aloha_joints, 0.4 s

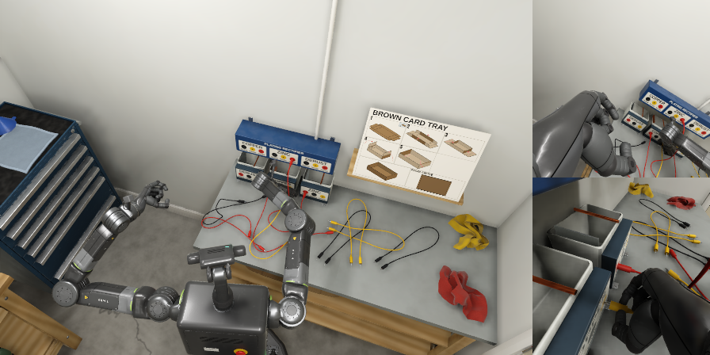R joints 107 7 -119 51 -101 94 -20, 682 -192 40, 42 -7 -90, -31 -95 -7, 1, tips 17 35 106, 19 56 108, 7 45 63, -10 43 56, -22 42 50. L joints 138 88 -86 124 -78 56 -91, 422 256 372, 31 -85 -43, -94 -34 0, 24, tips 17 -20 106, 16 -75 108, 6 -43 74, -10 -40 66, -21 -39 60. Torso joints 194. Base. Camera -370 -179 1602, 59 5 -81, 7 -100 -1
[2.410, 1.543, -1.506, 2.166, -1.358, 0.973, -1.595, 0.25, 0.017, -0.020, 0.106, 0.016, -0.075, 0.108, 0.006, -0.043, 0.074, -0.010, -0.040, 0.066, -0.021, -0.039, 0.060, 1.871, 0.120, -2.068, 0.890, -1.766, 1.638, -0.357, 0.01, 0.017, 0.035, 0.106, 0.019, 0.056, 0.108, 0.007, 0.045, 0.063, -0.010, 0.043, 0.056, -0.022, 0.042, 0.050, 0.194, 0.000, 0.000, 0.000]

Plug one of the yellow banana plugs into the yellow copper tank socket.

[2.410, 1.542, -1.506, 2.166, -1.359, 0.972, -1.595, 0.25, 0.017, -0.020, 0.106, 0.017, -0.074, 0.107, 0.006, -0.043, 0.074, -0.010, -0.040, 0.065, -0.021, -0.039, 0.059, 1.865, 0.106, -2.068, 0.845, -1.767, 1.634, -0.386, 0.00, 0.021, 0.058, 0.091, 0.023, 0.035, 0.092, 0.007, 0.045, 0.063, -0.010, 0.043, 0.056, -0.022, 0.042, 0.050, 0.194, 0.000, 0.000, 0.000]
